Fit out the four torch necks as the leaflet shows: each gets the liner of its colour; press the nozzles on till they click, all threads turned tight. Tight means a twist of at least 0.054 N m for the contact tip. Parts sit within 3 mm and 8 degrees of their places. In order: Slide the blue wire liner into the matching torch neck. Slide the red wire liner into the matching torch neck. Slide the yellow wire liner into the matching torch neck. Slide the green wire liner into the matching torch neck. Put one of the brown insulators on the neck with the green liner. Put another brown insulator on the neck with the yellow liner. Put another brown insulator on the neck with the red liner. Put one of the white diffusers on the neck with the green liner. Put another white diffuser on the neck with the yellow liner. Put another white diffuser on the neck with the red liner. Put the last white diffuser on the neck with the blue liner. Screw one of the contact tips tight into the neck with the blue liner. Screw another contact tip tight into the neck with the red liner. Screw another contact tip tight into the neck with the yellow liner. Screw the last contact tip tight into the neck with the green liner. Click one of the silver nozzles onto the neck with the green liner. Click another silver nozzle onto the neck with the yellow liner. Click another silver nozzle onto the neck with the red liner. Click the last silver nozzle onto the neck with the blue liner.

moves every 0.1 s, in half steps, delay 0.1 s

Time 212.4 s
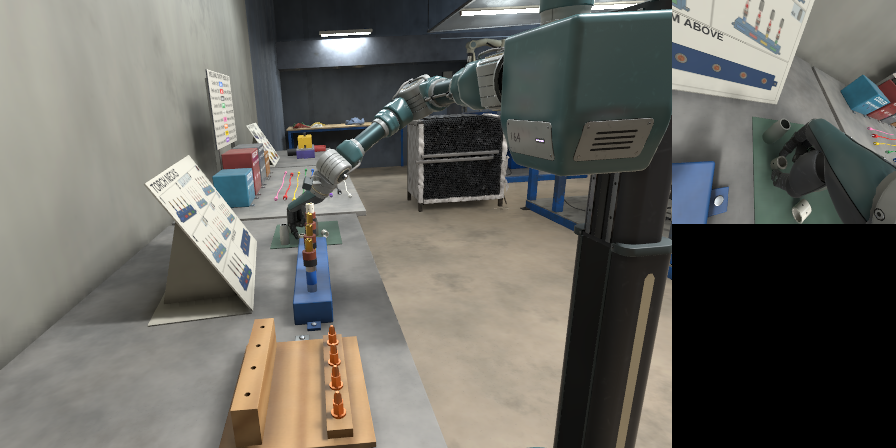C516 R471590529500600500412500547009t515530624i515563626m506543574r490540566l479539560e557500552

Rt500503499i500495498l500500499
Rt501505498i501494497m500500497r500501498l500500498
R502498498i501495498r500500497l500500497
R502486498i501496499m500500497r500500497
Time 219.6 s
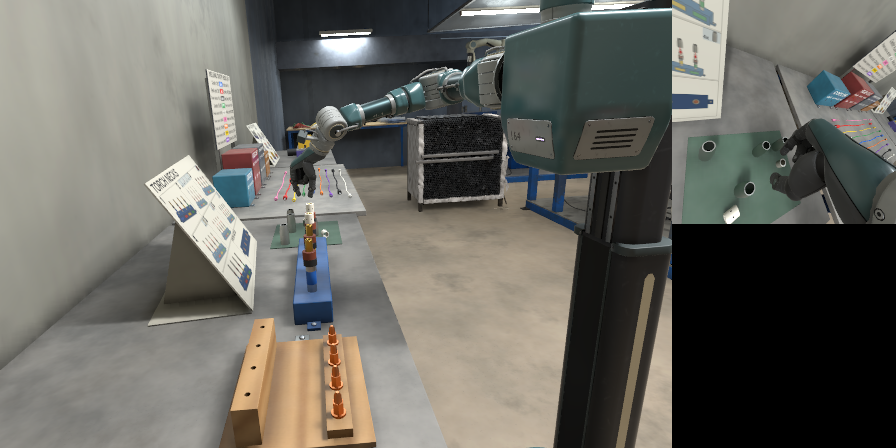C516 R472565552501600499422501562017t515524624i515569626m506544574r490540566l479539559e571495555

R493542582502518500500
R495536556502512500500
R498528530
R501518508
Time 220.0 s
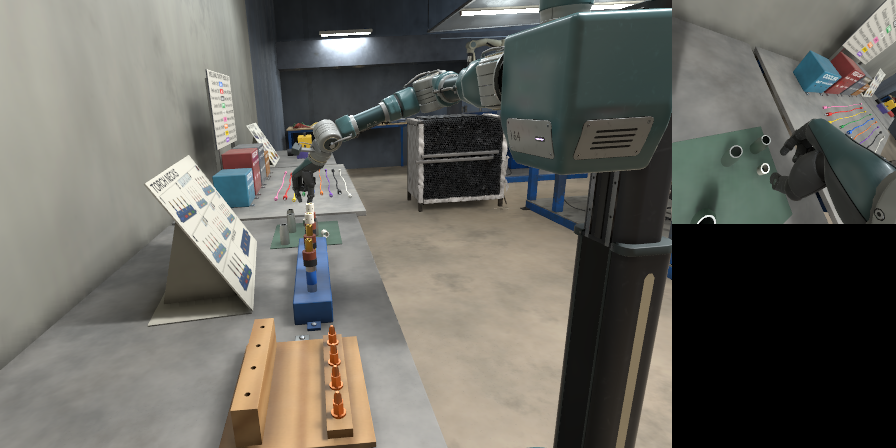C516 R471573567500600500430500571017t515524624i515569626m506544574r490540566l479539559e567496555

R502510500
R501504496500502500500
R502500498
hold
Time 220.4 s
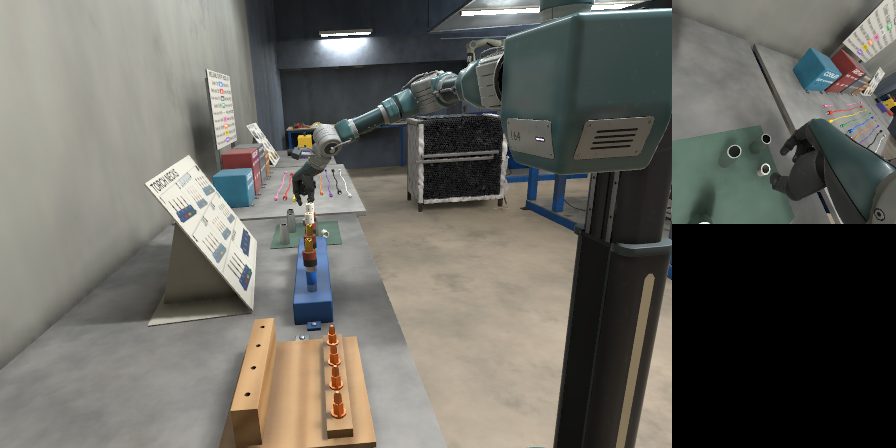C516 R471576568500600500430500572017t515524624i515569626m506544574r490540566l479539559e566497554

hold
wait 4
R503512496
R503528496500498502500
R503540496
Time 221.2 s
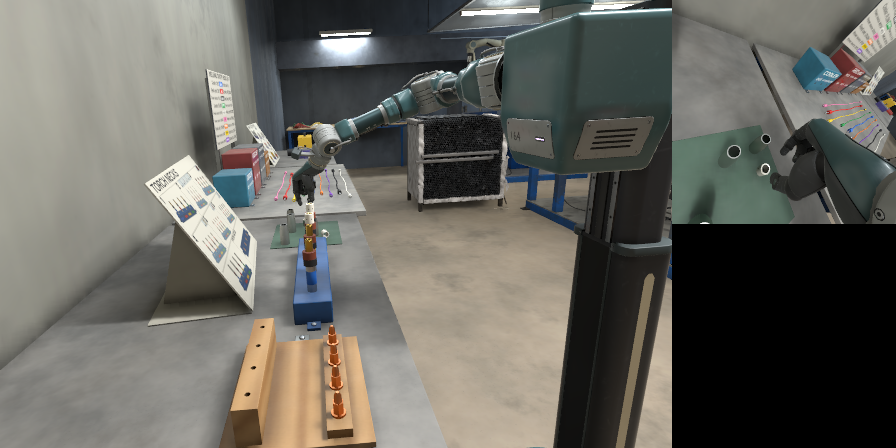C516 R471576568500600500430500572017t515524624i515569626m506544574r490540566l479539559e566497554

R500542498
R500542498
R502540498
R502530498
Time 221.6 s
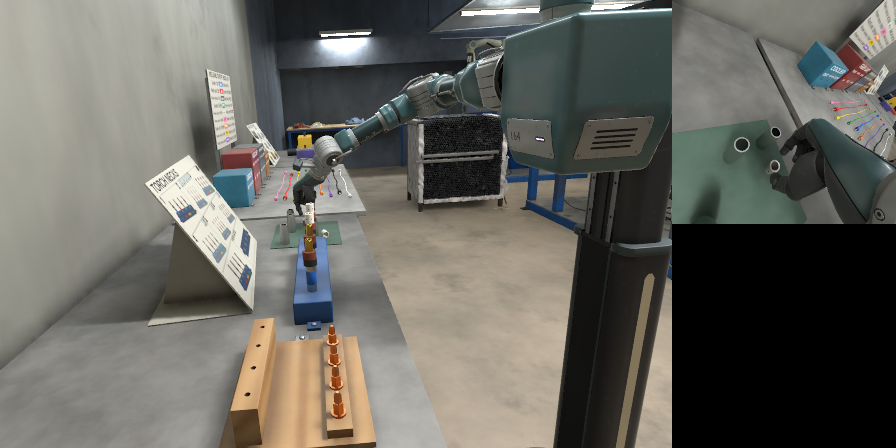C516 R470585568500600500430500571017t515524624i515569626m506544574r490540566l479539559e563499553

R503520496
R502508498
hold
hold
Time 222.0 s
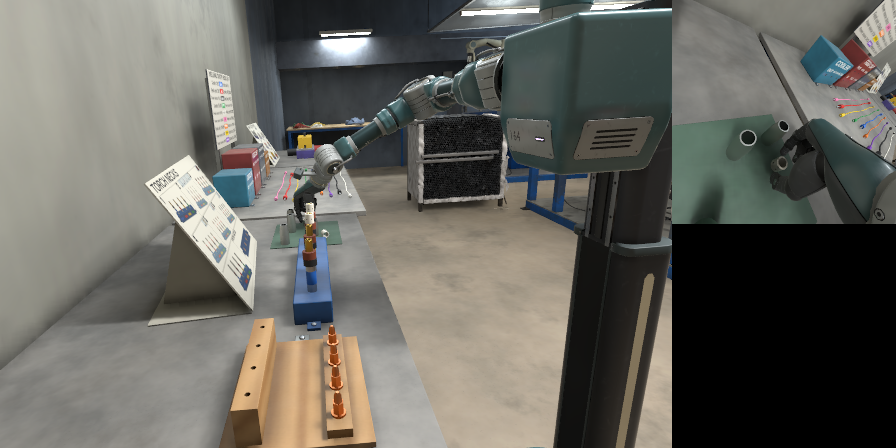C516 R471590568500600500430500571017t515524624i515569626m506544574r490540566l479539559e561500553

hold
Rt500505500i500494500
hold
Rt500505500i500493500
Rt500504500i500493500
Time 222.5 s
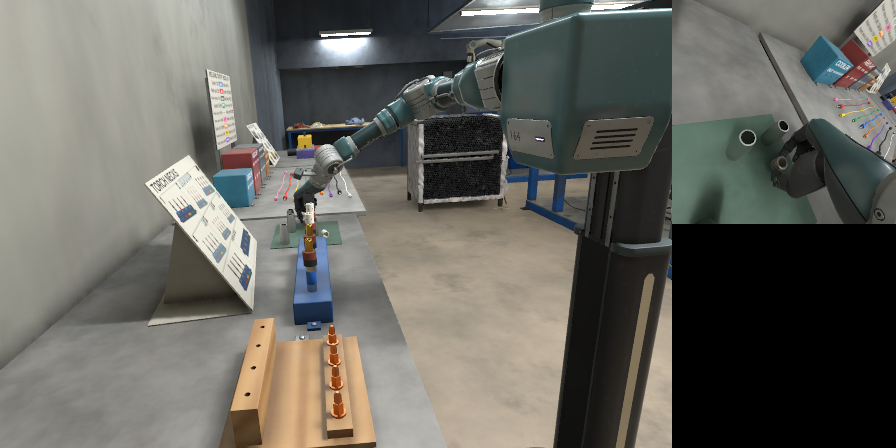C516 R471590568500600500430500571010t515529624i516564626m506544574r490540566l479539559e561500553

Rt500504500i501493500
Rt500501500i501497499
Rt500505498i501494497m500500498r500501498l500500499
Rm500500497r500500497l500500497
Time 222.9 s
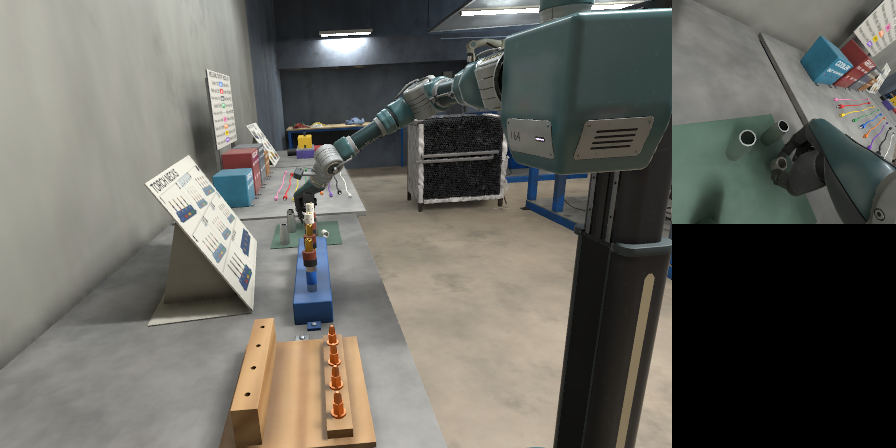C516 R471590568500600500430500571008t515529625i516560626m506544574r490540566l479539559e561500553

R502492498t500508498i500493498m500500497r500500497
R502478498t501507499m500500497r500500497l501500497
R503454496500498500500
R503426496500494500500m500500497r500501498l500501498
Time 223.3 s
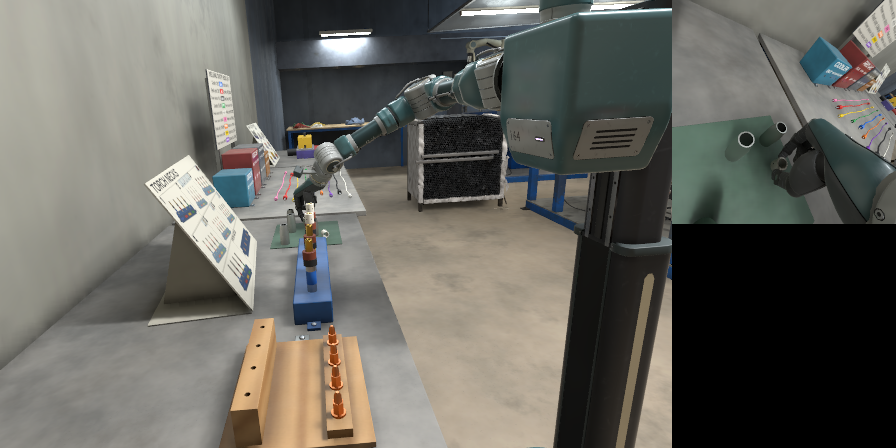C516 R471587568500600500430500571007t515530624i516560626m506544570r490540562l479539556e562500553

R503404490500490500500
R506388483500486500500
R507386467500484500500
R509388451500480500500
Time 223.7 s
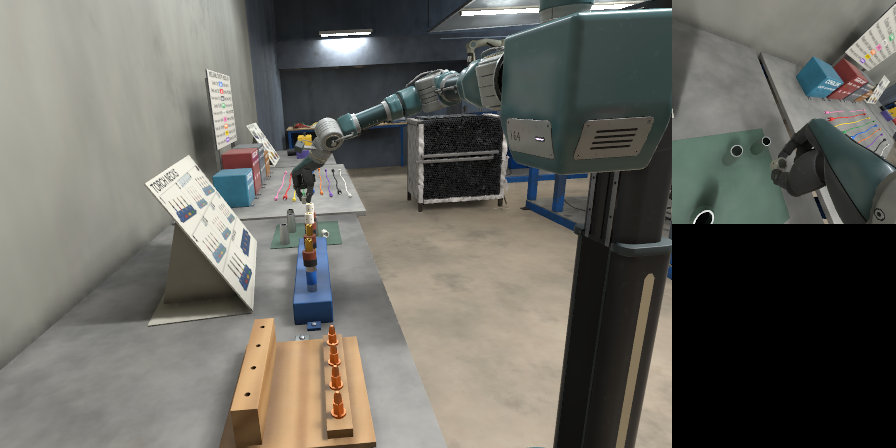C516 R471568566500600500425500566007t515530625i516560626m506544568r490541561l478540554e569496555

R509402431500478500500
R512418413500478500500
R514438397500478500500
R515456385500476500500
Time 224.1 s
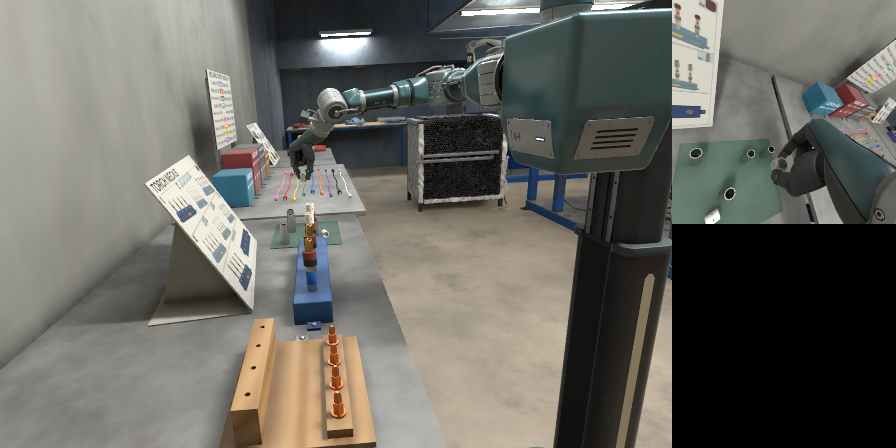C516 R473550552499600500416499554007t515530625i516560626m506544568r490541561l478540554e575494556

R516474379500476500500
R515486377498474498500
R515494377498474498500
R515498377500474500500
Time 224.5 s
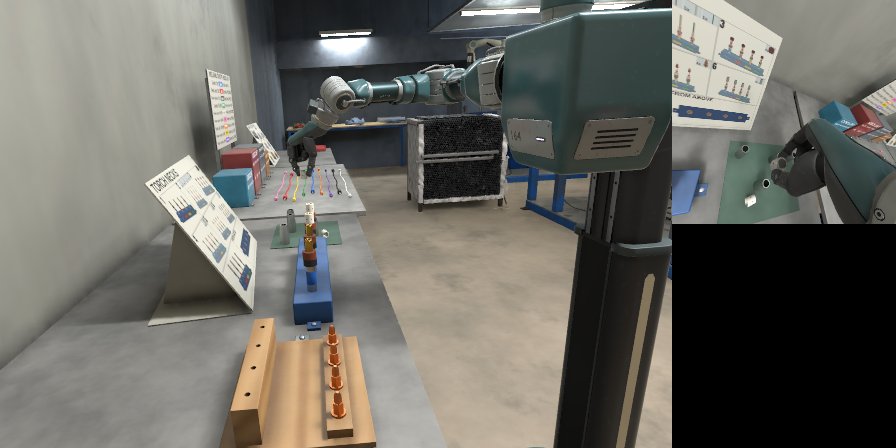C516 R475545528500600500408500539007t515530625i516560626m506544568r490541561l478540554e574494556

R517500377500474500500
R517500377500474500500
R517500375498476500500
R517500375498476500500e438498484
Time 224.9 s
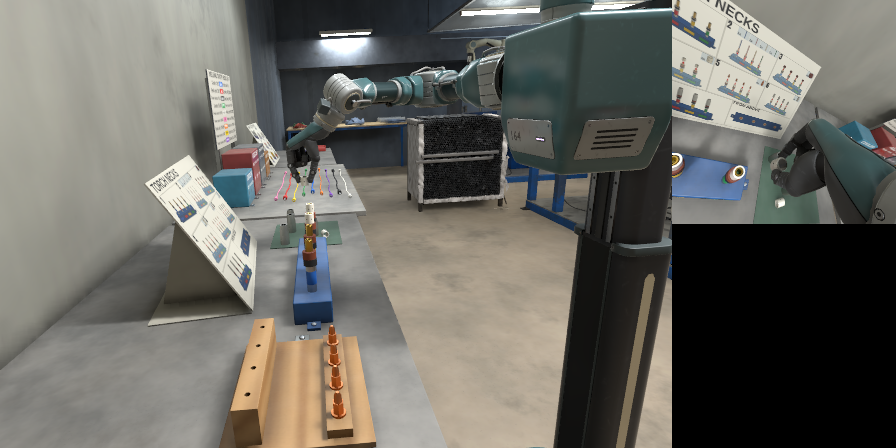C516 R478545504499600500402499522007t515530625i516560626m506544568r490541561l478540554e566495554

R517498377500478500500e430494478
R517498377500478500500e425498470
R517502375500478500500e418504463
R517502377500480500500
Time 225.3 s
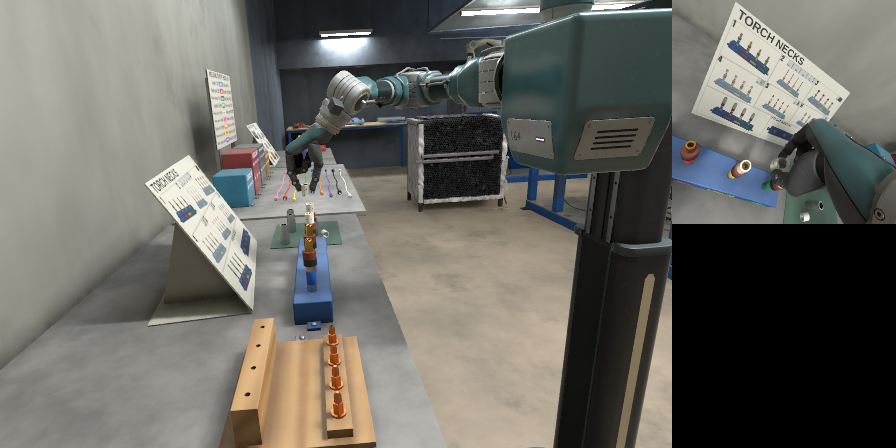C516 R481545479500600500400500507007t515530625i516560626m506544568r490541561l478540554e552495550

R516502383500484500500i501494499m500500499r500501499
R515506389498486498500
R513510407498488500500
R509516435500492500500
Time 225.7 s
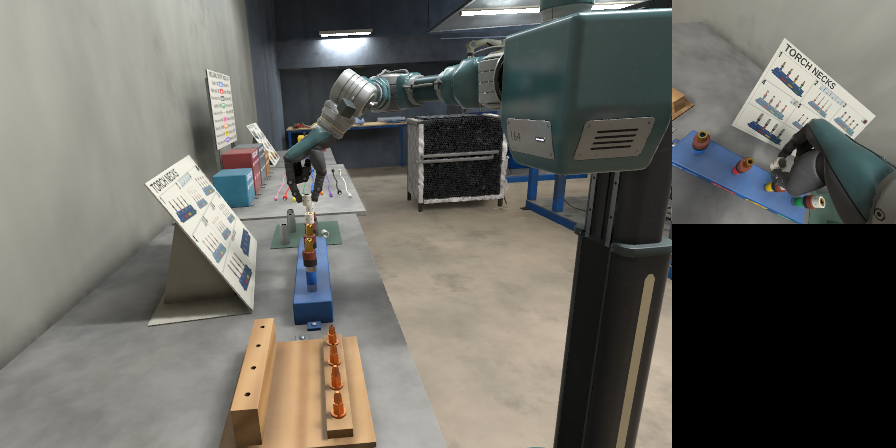C516 R483546456500600500400500495007t515530625i516560626m506544567r490542560l478540554e534496539

R507516465
R504514486
R503508496
hold
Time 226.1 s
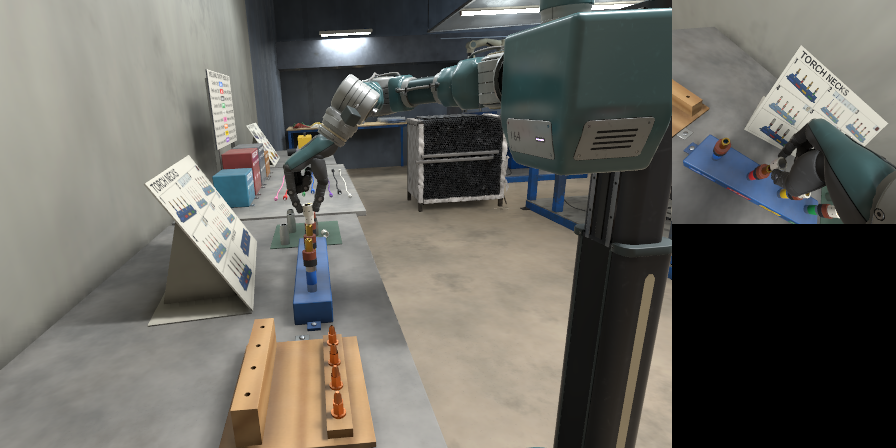C516 R484549450500600500400500493007t515530625i516560626m506544567r490542560l478540554e527498533

hold
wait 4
R502502498500500502500
R502508500
R504514501498500502500
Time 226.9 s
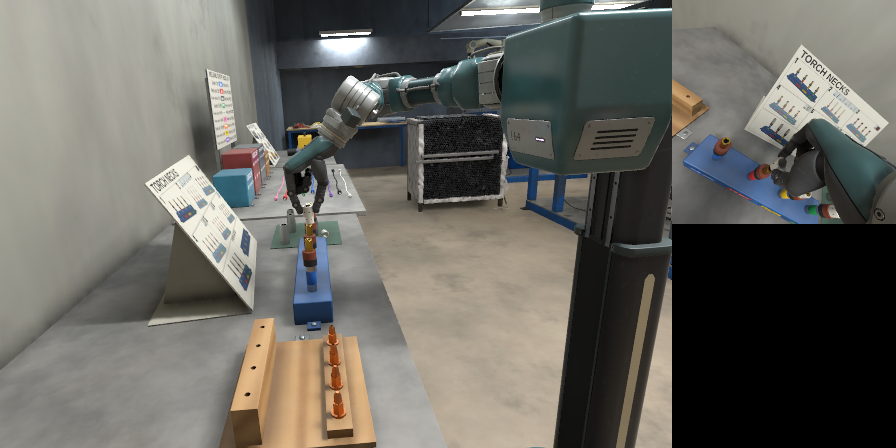C516 R484550450500600499400500493007t515530625i516560626m506544567r490542560l478540554e527499533

R502518500
R502518498500500502500
R502518498
R502522498
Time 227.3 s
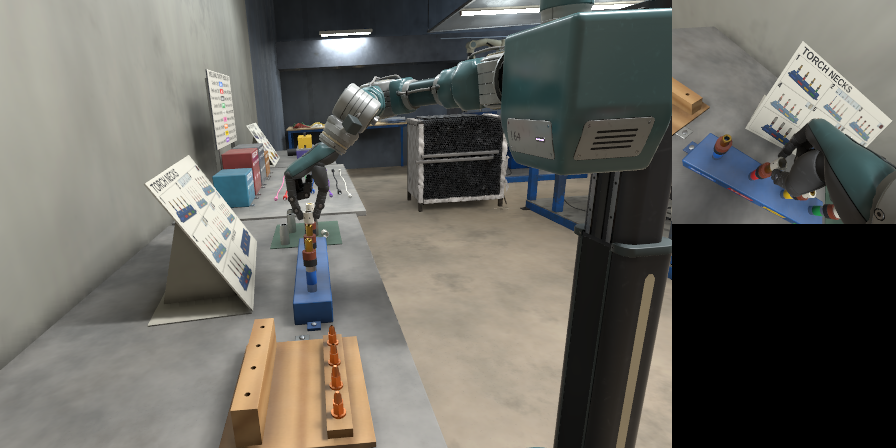C516 R484553451499600499400499493007t515530625i516560626m506544567r490542560l478540554e528500534

R502526498
R502524498
R502518498
R502510498
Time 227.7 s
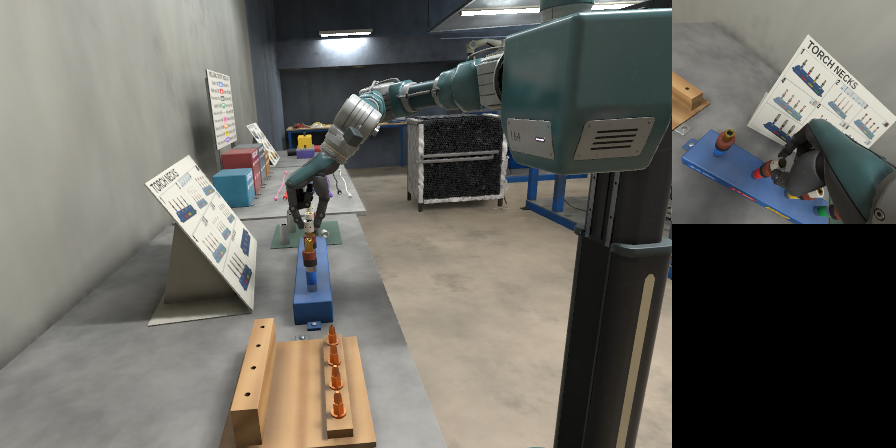C516 R484558451498600499400498493007t515530625i516560626m506544567r490542560l478540554e528503534

R502506498
hold
hold
hold
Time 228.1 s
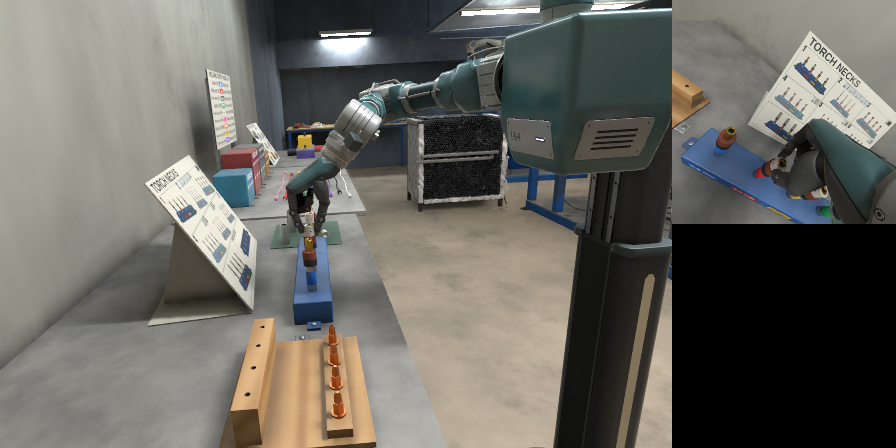C516 R484560451498600499400498493008t515529625i515560626m506544567r490542560l478540554e528503534

R502500498t500503499i500497499
Rt500499500i500499500
Ri500501500
Rt500499500i500502500
R502498498t500498500i500503500
R502494498t500497500
R502484498t500492500i499509500m500500502r500500502l500500502
R502472500500502500500t500495500i499508499m500501503r500498503l501499503
R502464514500510500500t500499500i500505499m500501503r500499505l501498503e507474509
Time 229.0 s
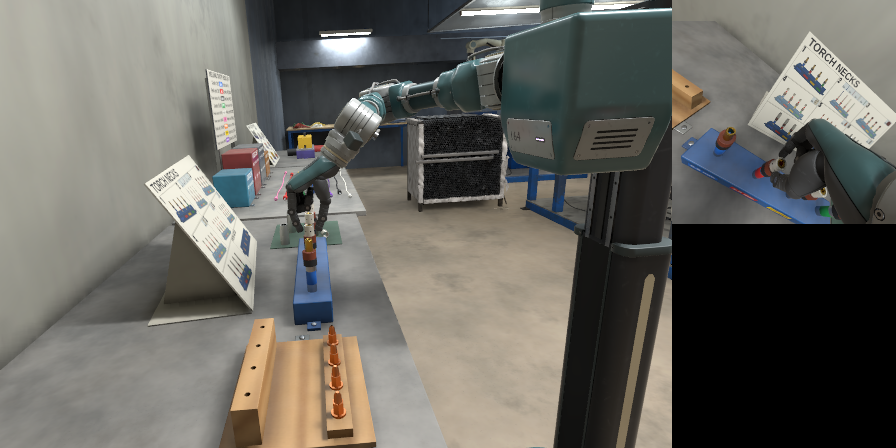C516 R484558451498600499400498493015t515525625i515565626m506544567r490542560l478540555e528503534

R503460535500522500500m500500502r500499503l501499503e516476516
R505460565502544500500m500500502r500500502l500500502e525478526
R506462588502562498500m500500502r500500501
R505464600502576498500m500500502r500500501l500500501
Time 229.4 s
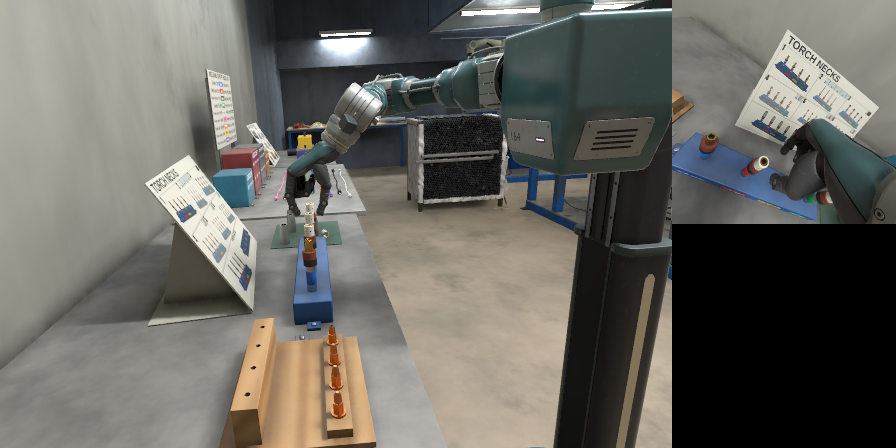C516 R484551457498600499400498508019t515524625i515570625m506545571r490540565l479539559e531499536

R505472600502582498500
R503482595502586498500m500499501
R504492591503588496500m500499501
R504502587503588496500e505494507
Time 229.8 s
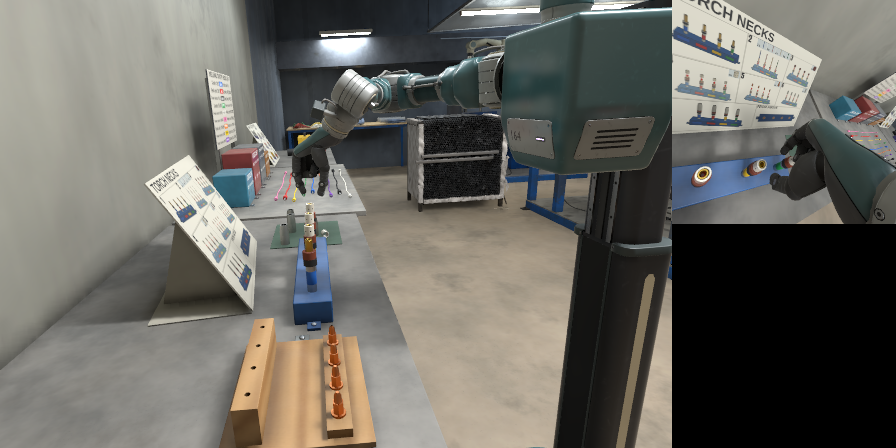C516 R485546478499600501419499559019t515524625i515570625m507544573r490540566l479539560e535497540

R505512585503586496500m500500501e503480504
R503520583503586496500
R503528579501586496500
R504536575501586496500
